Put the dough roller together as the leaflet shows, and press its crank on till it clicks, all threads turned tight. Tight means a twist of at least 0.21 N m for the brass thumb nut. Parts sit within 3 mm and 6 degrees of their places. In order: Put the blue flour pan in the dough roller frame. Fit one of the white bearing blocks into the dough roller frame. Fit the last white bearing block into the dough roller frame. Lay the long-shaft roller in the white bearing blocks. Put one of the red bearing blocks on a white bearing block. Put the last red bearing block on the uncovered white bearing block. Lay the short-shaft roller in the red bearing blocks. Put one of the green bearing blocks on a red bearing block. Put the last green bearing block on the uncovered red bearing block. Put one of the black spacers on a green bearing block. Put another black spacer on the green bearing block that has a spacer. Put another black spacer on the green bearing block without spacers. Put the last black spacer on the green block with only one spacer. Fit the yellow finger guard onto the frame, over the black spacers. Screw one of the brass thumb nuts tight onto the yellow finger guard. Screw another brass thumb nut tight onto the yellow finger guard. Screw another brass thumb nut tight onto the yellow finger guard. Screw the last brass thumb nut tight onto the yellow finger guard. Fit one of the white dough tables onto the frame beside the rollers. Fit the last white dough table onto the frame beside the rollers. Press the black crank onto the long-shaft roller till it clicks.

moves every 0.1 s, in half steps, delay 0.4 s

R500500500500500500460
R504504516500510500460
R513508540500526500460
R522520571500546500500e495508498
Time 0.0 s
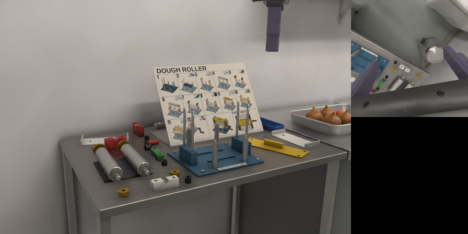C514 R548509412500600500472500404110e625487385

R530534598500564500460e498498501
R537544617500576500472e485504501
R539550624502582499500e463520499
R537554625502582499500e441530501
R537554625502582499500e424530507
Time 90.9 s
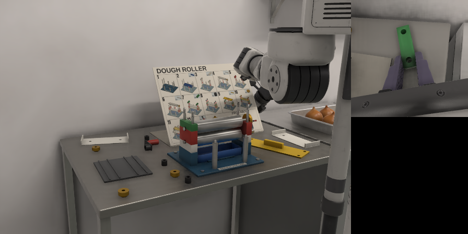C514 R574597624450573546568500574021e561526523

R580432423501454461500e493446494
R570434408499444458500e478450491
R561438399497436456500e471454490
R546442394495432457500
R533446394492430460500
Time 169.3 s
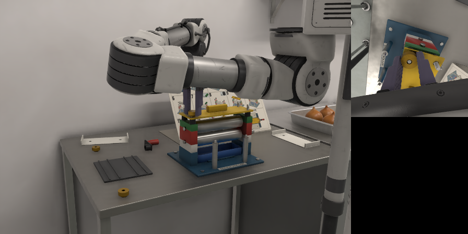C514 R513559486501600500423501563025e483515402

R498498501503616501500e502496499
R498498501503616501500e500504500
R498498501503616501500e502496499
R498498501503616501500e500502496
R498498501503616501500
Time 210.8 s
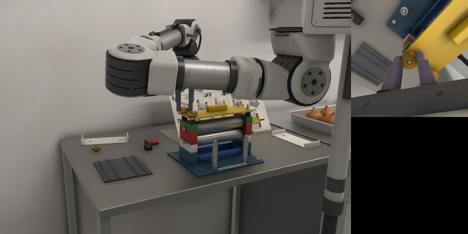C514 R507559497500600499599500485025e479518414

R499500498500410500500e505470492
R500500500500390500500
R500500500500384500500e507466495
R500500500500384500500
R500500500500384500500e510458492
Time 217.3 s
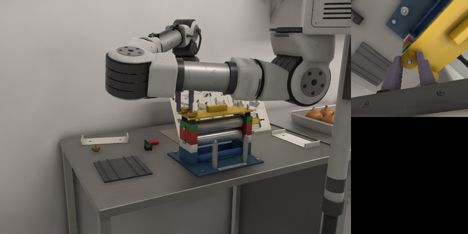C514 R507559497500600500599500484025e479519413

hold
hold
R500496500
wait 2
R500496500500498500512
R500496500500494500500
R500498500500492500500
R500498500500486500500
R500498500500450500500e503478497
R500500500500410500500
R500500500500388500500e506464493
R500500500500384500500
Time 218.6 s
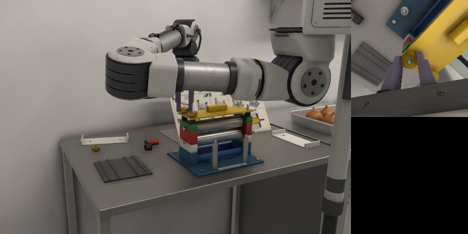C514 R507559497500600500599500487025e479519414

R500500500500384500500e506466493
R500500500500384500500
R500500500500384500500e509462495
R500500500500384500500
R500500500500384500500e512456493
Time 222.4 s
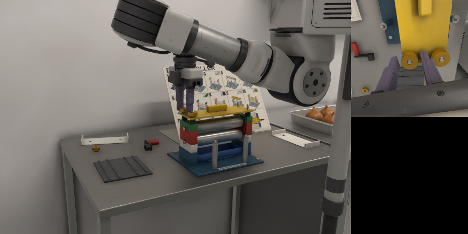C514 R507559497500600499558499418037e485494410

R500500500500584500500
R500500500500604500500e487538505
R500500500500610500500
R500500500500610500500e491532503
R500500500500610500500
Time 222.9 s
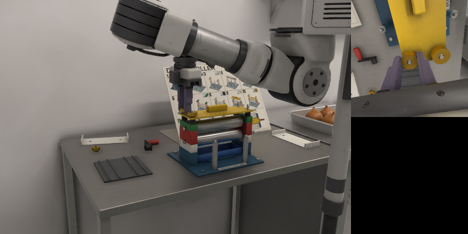C514 R507559497500600499543499410025e484496410

R500500500500610500500
R500500500500610500500
R500500500500610500500e494530507
R500500500499610498500
R500498500499610498500
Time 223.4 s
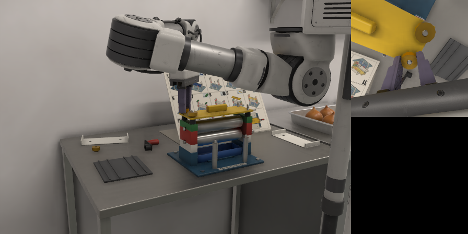C514 R507559497500600499449499414025e481506411

R500498500500610500500e501498504
R501498502500610500500e503484501
R501498502500608500500
R501498502500610500500e501490497
R502498499500610500500e503484497
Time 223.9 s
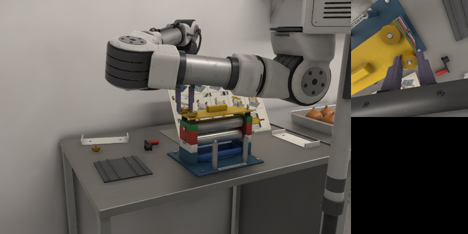C514 R507559497500600499400500495025e479516413

R502498499500610500500
R502498499500602500500e499510503
R502498499500566500500
R502498499499526498500
hold
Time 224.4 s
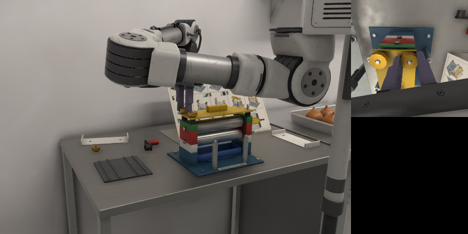C514 R507559497500600499441500581025e480513412

hold
R502498499500530500500e500500500
R502498499500558500500e500504504
R502498499500570500500e504480499
R502498499500566500500
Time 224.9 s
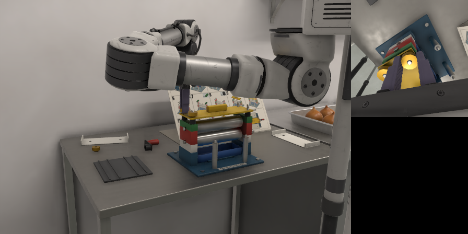C514 R507559497500600500486500599025e480515412

R502498499500544500500e502492499
hold
R500498500500508500500
hold
hold
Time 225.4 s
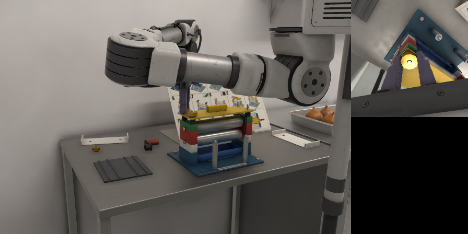C514 R507559497500600500528500596025e480513412

hold
hold
R498498501
hold
hold
R498498501500502500519
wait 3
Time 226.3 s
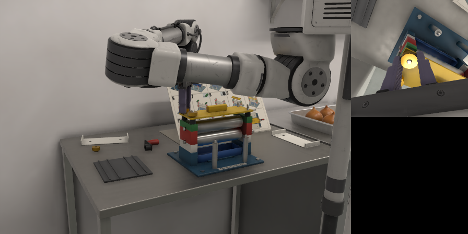C514 R508559497500600500536500593026e480513412

hold
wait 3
R498488501
R496466501500498500500
R476462509500490500500
R443480519500480500500
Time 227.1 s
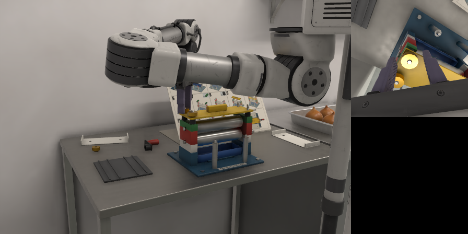C514 R507559497500600500536500593045e480513412

R408508528500470500500e498502507
R385532534500462500500e496510512
R375548537500460500500e493518522
R374556540500460500500e491522529
R376562539501460502500e490528538
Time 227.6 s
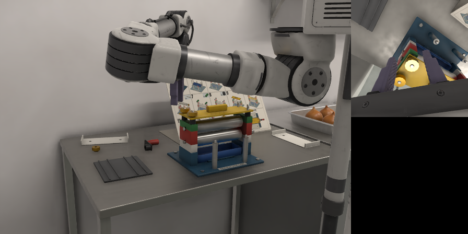C514 R499553499500600500527500596045e480511413

R377564537501460502500e491532544
R377568537501460502500e492532552
R380570538501460502500e493532562
R388570537501464502500e496532563
R400564530501468502500e498532565
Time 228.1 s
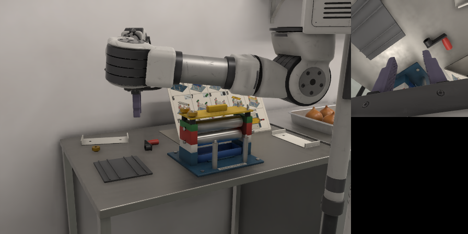C514 R467567509501600499491501600045e478515419

R422554525501474502500e501524555
R447544517501482502500
R470528511501490502500
R487512505
R496502501
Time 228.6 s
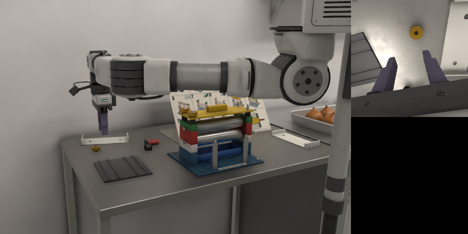C514 R439584517501600499460501592045e477524435

R500500500501500502500
hold
hold
R500522500
R500542500
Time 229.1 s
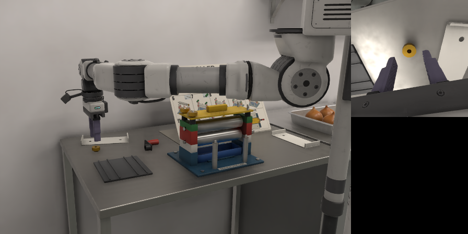C514 R433589519501600499454501589045e477527442

R500550500
R500540500
R500522500
hold
hold
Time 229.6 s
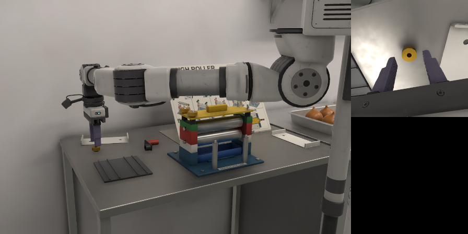C514 R433594519500600500454500589045e477529441

hold
R500500500500500500460
R500500500500500500460
R500500500500500500460
hold
R500500500500500500465
hold
R503486501500498500500
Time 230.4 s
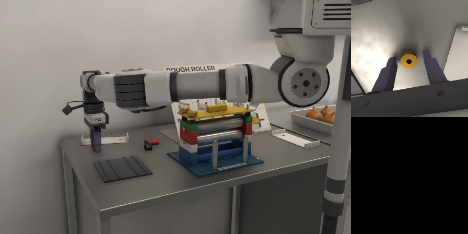C514 R433598519500600500454500589045e478532442

R507460502500496500500
R526440501500482500500e497464486
R558434500500460500500e497460469
R589434499500438500500e497462458
R613438501499422498500e499472462
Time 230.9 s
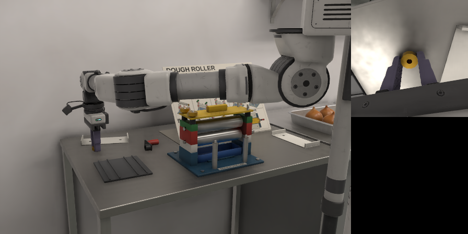C514 R433597519500600500454500589027e477532442

R626442500499414498500e500472470
R630446501499410498500e502468476
R632448498499408498500e502470482
R634452500499408498500e502470495
R634454500499406498500e503462503
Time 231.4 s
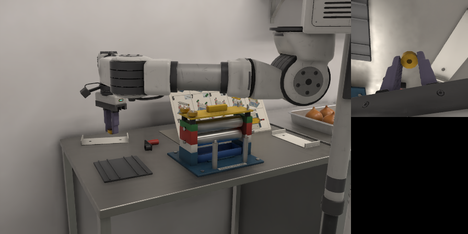C514 R450581519500600500422500563027e477523434

R634456500499406498500e504460511
R635456501499406498500e506456521
R637458501499406498500e508452533
R637460501499406498500e511448543
R637462503502404499500e518438549
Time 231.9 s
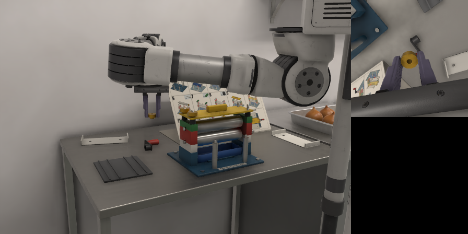C514 R484568519499600500401499485027e477514430

R635464501502406499500
R632466500499408498500e520462567
R620470501499418498500e519474570
R601478501501430497500e523476562
R575486502502446499500e517490551
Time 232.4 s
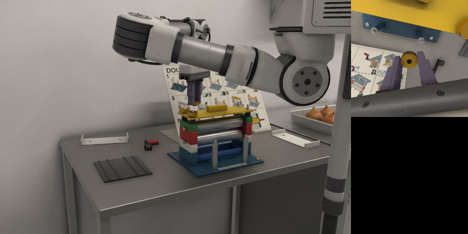C514 R519558519499600500446499416027e480501439

R554494501499462498500e509506541
R530500502499478498500e505504526
R513500500e503500509
hold
hold
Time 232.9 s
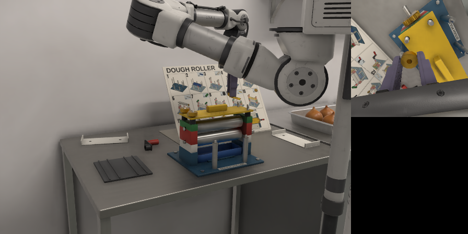C514 R547551519499600500512500401027e486493455

hold
hold
hold
R500502500
hold
hold
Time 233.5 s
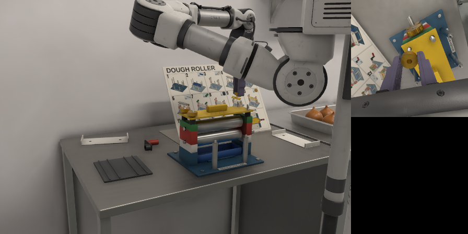C514 R551551519500600499521499402027e486493458

hold
R500510500
R500520500
R500524500
R500522500
R500518500
R500516500
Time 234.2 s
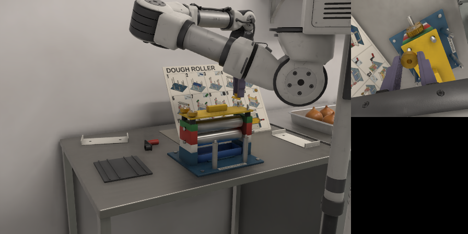C514 R551553519500600499521499402027e486494458

hold
hold
R500500500
hold
hold
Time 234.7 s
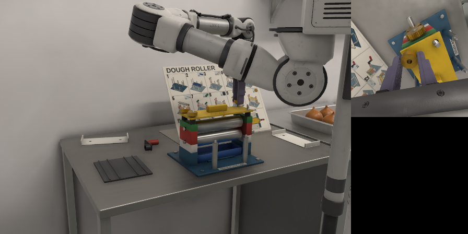C514 R551558520500600499521500402027e486496459

R500502500500504500500
R500506500500514500500
R500504500500552500500
R500504500500594500500e493534509
R500504500500616500500
R499504498500620500500
R499504498500620500500e493544509
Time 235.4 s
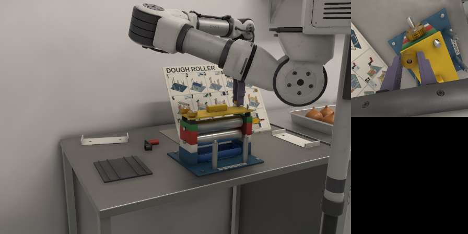C514 R551558520500600499517499401027e485497459

R499504498500622500500
R499504498498622501500e495540510
R499504498498622501500
R499504498498620501500e497518503
R499504498498620501500e499494498
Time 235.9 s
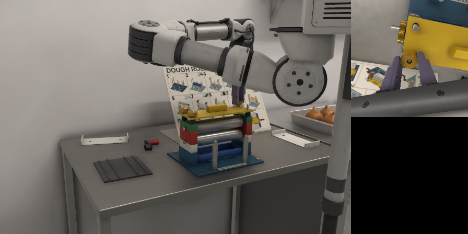C514 R551558520499600500429499429027e483507462

R499504496498622501500e500502500
R497504497498622501500e499498496
R497504497498622501500e502494499
R497504497498620501500
R497504499498620501500e499510503
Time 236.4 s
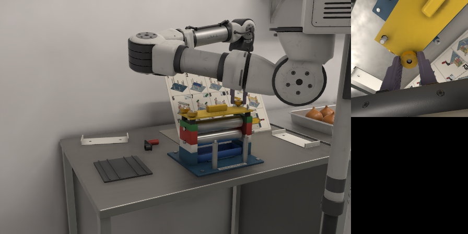C514 R552558520500600500404500529027e483513463

R497504499498622501500e499494498
R497504499498622501500e500498500
R497504499498620501500e499496498
R496504500498620501500e499496498
R496502500500622500500e501510502
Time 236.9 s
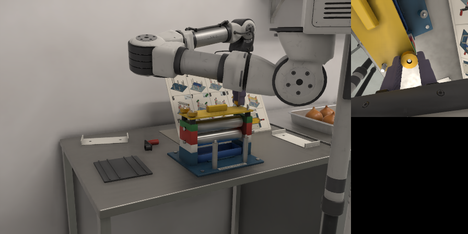C514 R552558520500600500481500598027e483514464

R496502500500622500500e499500496
R498502501500620500500e502490499
R498502501500620500500
R498502501500622500500e502528510
R498502501500620500500
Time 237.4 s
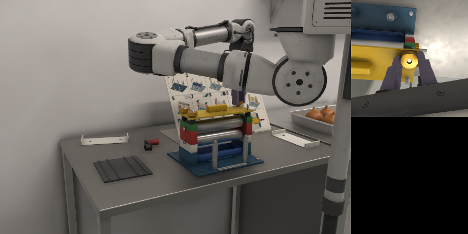C514 R552558520500600500578500563027e483514463

R498502501500612500500e501530508
R498502501500572500500
R498502501500528500500
hold
hold
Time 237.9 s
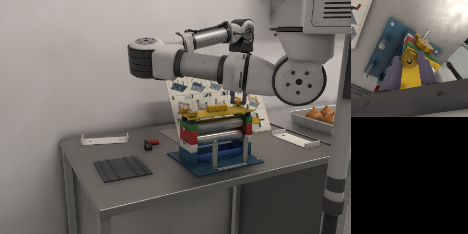C514 R551558520500600500592500461027e483517464

R500502500500498500510
R500502500500494500500
R500502500500492500500
R498502501500484500500
R500500500500448500500e501484497
R500500500501410502500
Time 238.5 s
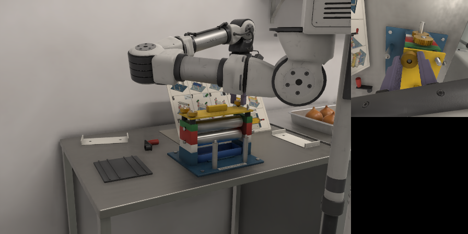C514 R551558520500600500575500434027e483520465

R500500500501388502500e498466490
R500500500500384500500
R500500500500384500500e500464489
R500500500500384500500
R500500500500384500500e501460487
